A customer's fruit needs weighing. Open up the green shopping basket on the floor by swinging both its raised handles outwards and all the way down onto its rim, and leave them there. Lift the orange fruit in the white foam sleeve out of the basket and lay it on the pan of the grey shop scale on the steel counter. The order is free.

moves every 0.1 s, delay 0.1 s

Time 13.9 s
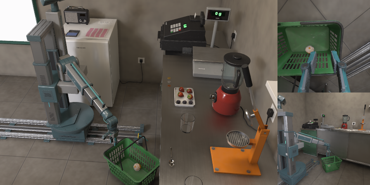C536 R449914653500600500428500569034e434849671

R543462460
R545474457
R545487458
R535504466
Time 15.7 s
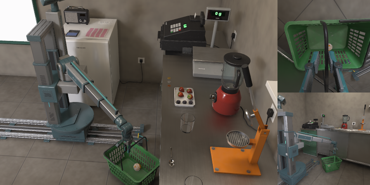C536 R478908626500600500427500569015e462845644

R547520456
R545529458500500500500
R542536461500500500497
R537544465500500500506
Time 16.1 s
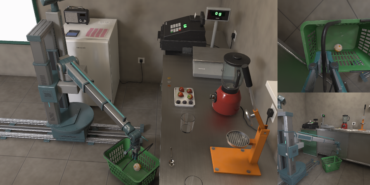C536 R493913611499600500428499569009e477851629

R533550469
R526555475
R520555481
R513548487
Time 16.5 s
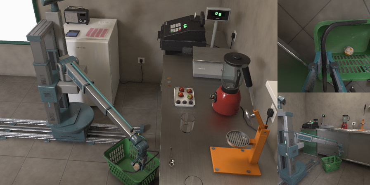C536 R505930600499600501428499569010e489866617

R508540492
R505532496
R503526498
R501517499
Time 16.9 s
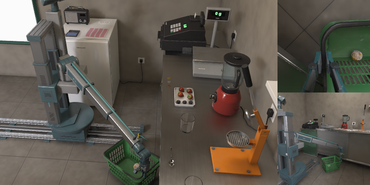C536 R509945596499600500428499569009e493880614

hold
hold
R500500500
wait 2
R500499500500500499540
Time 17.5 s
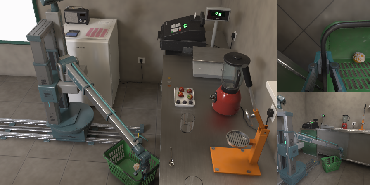C536 R509949596499600500428499569009e494883613

R500497500500500499540
R499487502501500498540
R496477507503500497540
R489474523505500495540
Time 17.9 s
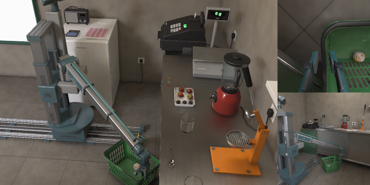C536 R509947596501600501428500569032e493882613

R483478540506500494540
R478488555507500493540
R476497562507500493529
R475504565508500493500
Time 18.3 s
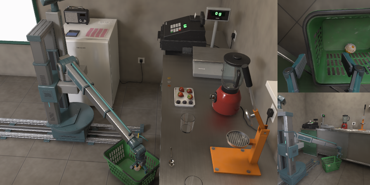C536 R503940610508599508428500569088e485875621

R475506566507500493500
R475507566507500493500
R476508565507500493500
R477515563508500493500
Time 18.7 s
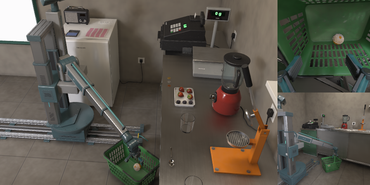C536 R495942632516597516428501569096e472877638

R480525558508500493500
R486540545
R493554531
R499562518
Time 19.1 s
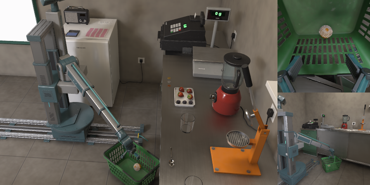C536 R488951651523595523428501569096e461884653

R503562510
R503551505
R503537503
R501521501
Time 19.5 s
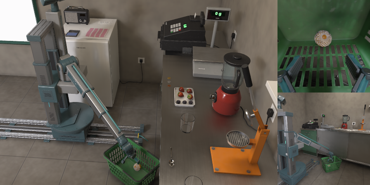C536 R489971655523594523428500569096e461903657

hold
hold
hold
R502509502
R505520504
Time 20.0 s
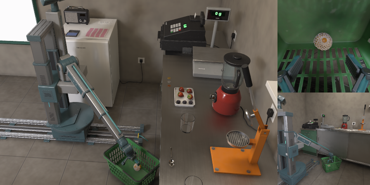C536 R489975655523595523428501569096e462908657

R509534507
R512542509
R512545510
R511543511
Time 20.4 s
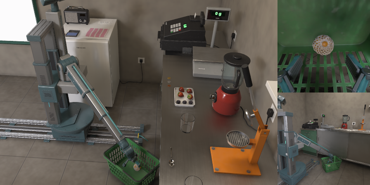C536 R492984657523595523428500569096e464916658

R509538509
R508532508
R506526506
R505520506
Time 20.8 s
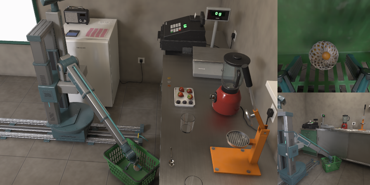C536 R495998660523595523428500569096e468929660

R503512503
R502506502
hold
hold
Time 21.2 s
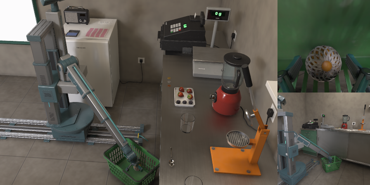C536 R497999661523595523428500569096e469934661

hold
R500501500500500500467
hold
R500502500
R500500500
R500491500
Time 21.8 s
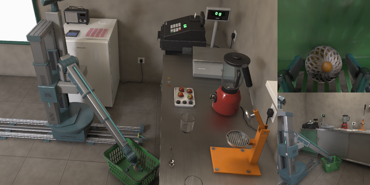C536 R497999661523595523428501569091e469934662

R499480499
R498464499
R498453498
R498443498
